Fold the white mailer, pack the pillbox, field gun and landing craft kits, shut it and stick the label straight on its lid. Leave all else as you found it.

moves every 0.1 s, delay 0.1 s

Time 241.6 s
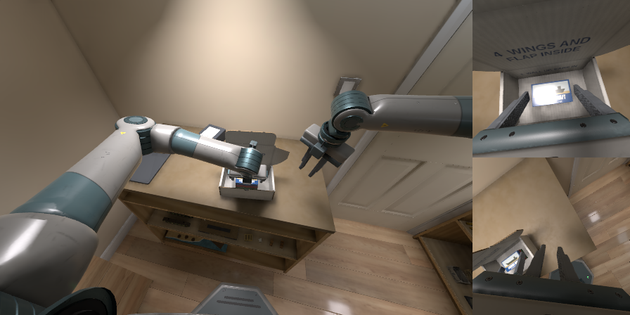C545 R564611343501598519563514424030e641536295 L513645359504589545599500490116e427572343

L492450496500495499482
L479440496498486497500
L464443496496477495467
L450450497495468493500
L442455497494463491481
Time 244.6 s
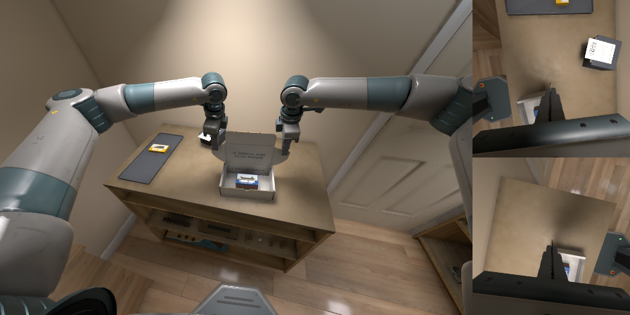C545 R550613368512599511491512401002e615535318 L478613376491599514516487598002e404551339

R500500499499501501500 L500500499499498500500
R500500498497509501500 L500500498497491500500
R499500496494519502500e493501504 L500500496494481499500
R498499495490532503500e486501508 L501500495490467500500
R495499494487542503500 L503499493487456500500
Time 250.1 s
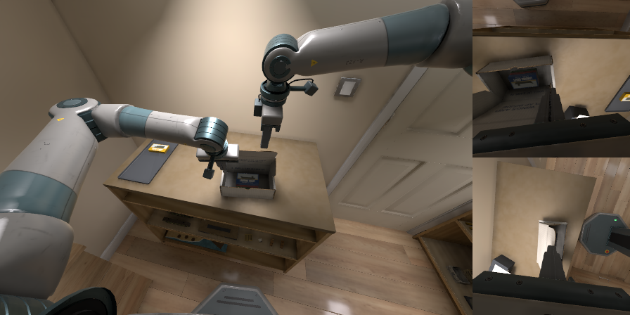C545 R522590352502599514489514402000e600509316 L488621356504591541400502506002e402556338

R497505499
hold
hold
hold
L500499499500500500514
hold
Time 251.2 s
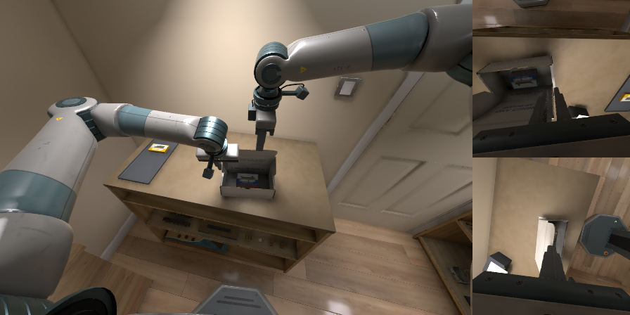C545 R520592352502599514491514401000e599510317 L488620355504591540400502506016e401555338

L482481490501522499500
L474492493501533499506
L471499497501540499500
L476504500501542500518e439503461
L485509504501543500500
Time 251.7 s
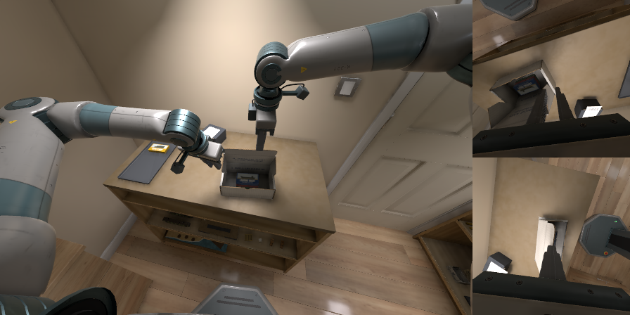C545 R520592352502599514491514401000e599510317 L479615353519591537409502541036e385552330

L493513507501543500521
L499516509501544499500
L501517511502544499522
L502517511502544499500
L504518511502542499512e503510502
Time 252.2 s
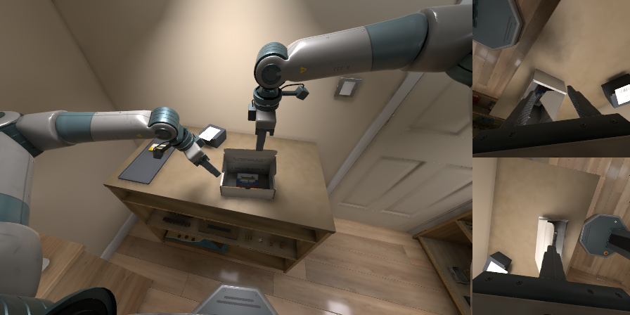C545 R520592352502599514491514401000e599510317 L477622356537591520449502586083e371555319

L507520509502540499500e510510508
L513522507502536499500
L518525505502532500500
L518523502501524500500
L513515501501515500500
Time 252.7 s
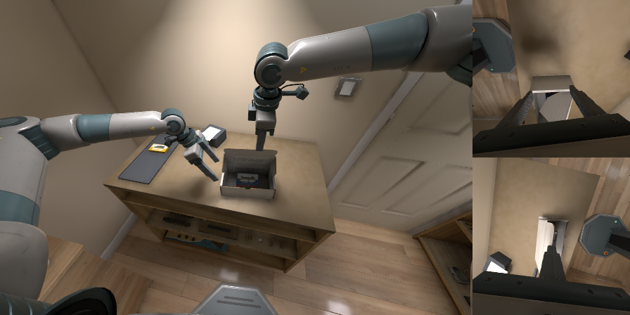C545 R520592352502599514491514401000e599510317 L482632360544590499502500600095e376561324

hold
hold
hold
hold
L500505499500499500500
L500511500
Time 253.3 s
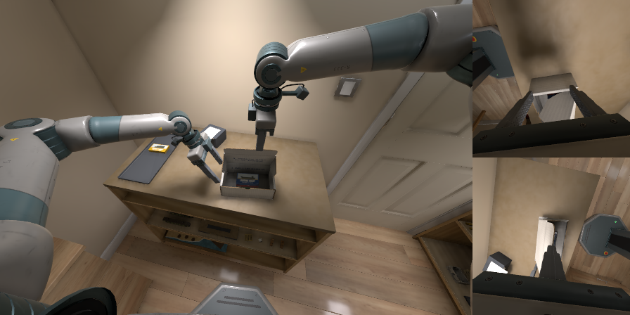C545 R520592352502599514491514401000e599510317 L483634360544590497508500600095e378562325

L500518500
L501520500
R501502497501499500500 L501515499
R501505495502499501500 L500512499
R500508494504499500500
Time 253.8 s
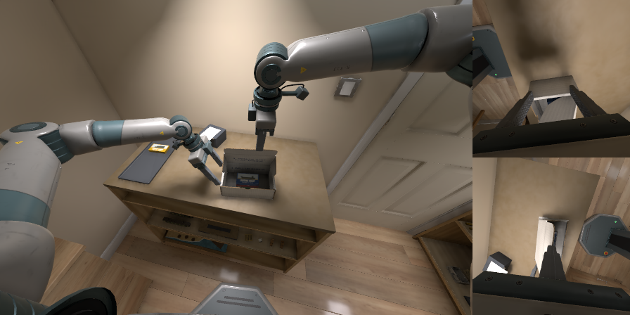C545 R520592352502599514491515401000e600510318 L483638361545589497508500600095e378565325

R500511492506499500500
R500516489510499499500
R500521485513500499510
R500528485515500499508
R501533487515500499506
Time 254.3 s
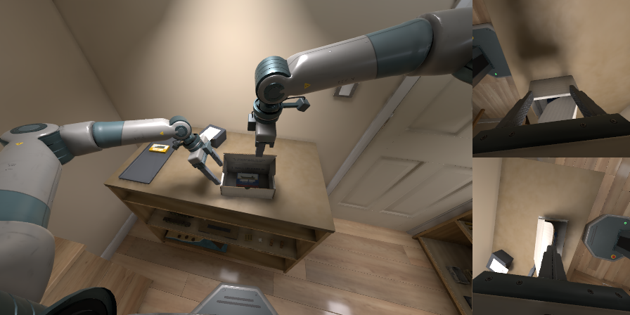C545 R520597348502596527492527404009e599509318 L483638362546589496508500600095e378566326

R501539491e489513511
R502542494506500500500e490520513
R502542497e492524513
R503541499
R502536501
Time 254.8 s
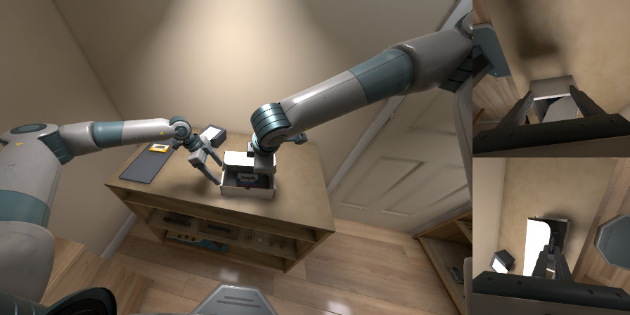C545 R520610344503592538492538408015e596514321 L483638361546589496508500600095e378566325

R502532503
R502527504
R503524505
R502523502
R502523499e495516506
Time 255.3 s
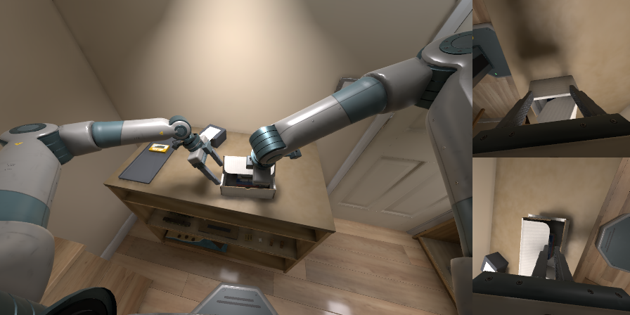C545 R520622345502592538493538408015e595523325 L483637361546589496508500600095e378566325

R501523496
R501521495
R501520495
R501518496
R500512497
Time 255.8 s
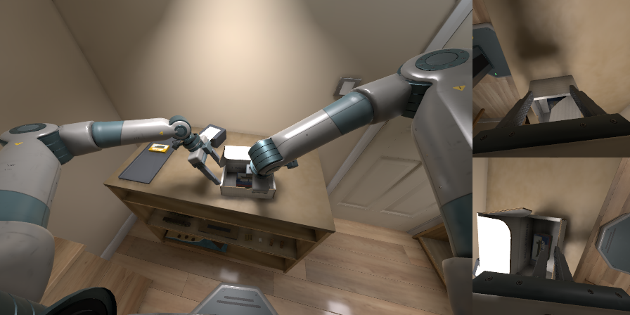C545 R520632343503592538492538408015e593531327 L483637361546589496508500600095e378566325

R500506498
hold
hold
hold
hold
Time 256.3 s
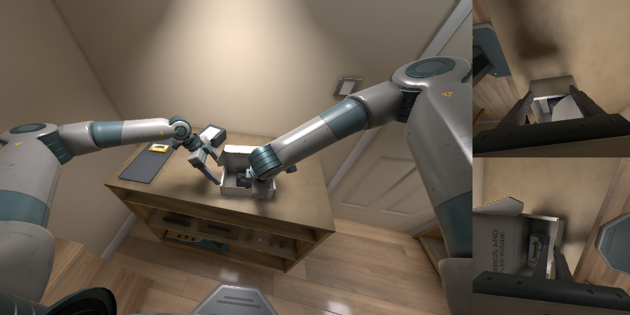C545 R520634343503592538492538408015e593532328 L483637361546589496508500600095e378566325

hold
R500500502
hold
hold
hold
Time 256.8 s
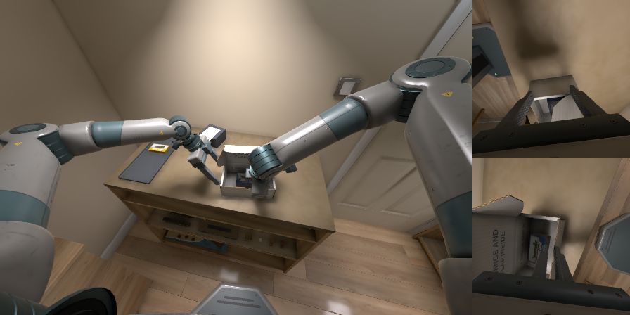C545 R520634343503592538492538408015e593532328 L483637361546589496508500600095e378566325

R501500500
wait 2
R503483493500503501503 L491500498501498503496
R507467487500507504507e513477490 L483487496501495503478
R516459486501515509500e530476483 L476475493502488503500
R525462488502522514504e544484478 L475461491503481502485
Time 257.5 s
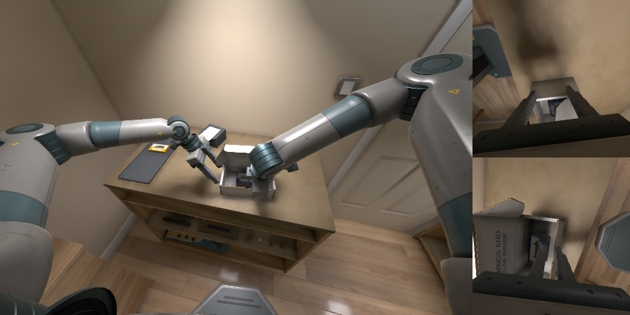C545 R521630341502593538489538408022e594529326 L481637360545589497506500600073e376565323

R533468491503528517500 L478459488503476501500
R536471495503531518503 L484460488504472501490
R536474500503531518500 L494463490504469501500
R533476506503531519500 L502465491504466500490e499481500
R530479514503531519500 L508465491504464500500e512481511
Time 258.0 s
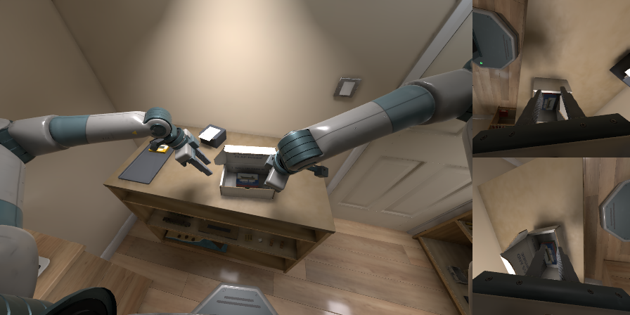C545 R534616339496591542445533423029e619527313 L473621356540590518469495595039e366555315

R528482522503532519500 L511466491504462500493e520479519
R526485529503532518500e533510477 L513468492504462500500
R523487532503530517500 L514473495505463500500
R516490525502521513500 L516484502504467500500
R509495514501512507500 L516495508504472500500
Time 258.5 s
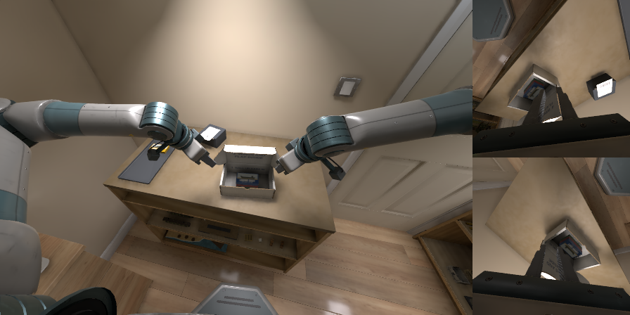C545 R543609348493588547414518453029e630530305 L476609354526588539429490570031e374548322

L512500508503481499500
R500499500 L506501505
L502500501
L500500499500499500500
hold
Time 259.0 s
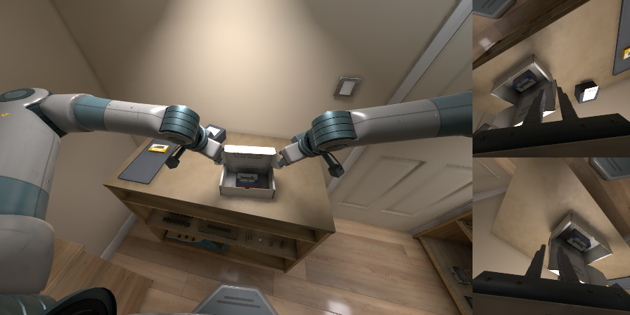C545 R546608351492587549408513463029e632531303 L481608356516586548414488549031e386547330

hold
hold
hold
R499499498
L499500499
